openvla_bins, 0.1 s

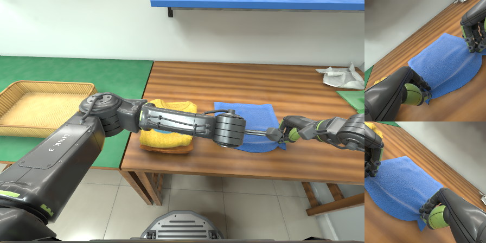R 342 62 549, -11 61 78, -10 -79 61, 0, tips 14 40 123, 22 51 126, 4 54 125, -12 47 121, -28 49 109. L 156 62 548, 11 63 77, -19 77 -61, 0, tips 15 -39 125, 21 -54 127, 2 -50 125, -12 -47 122, -27 -49 109. Base. Head 0 52. Camera 486, 0 -62 -78

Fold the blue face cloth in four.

128 125 124 128 128 128 0 128 128 128 128 128 128 128 128 128 128 128 128 128 128 128 128 124 125 128 128 128 0 128 128 128 128 128 128 128 128 128 128 128 128 128 128 128 128 128 128 128 128
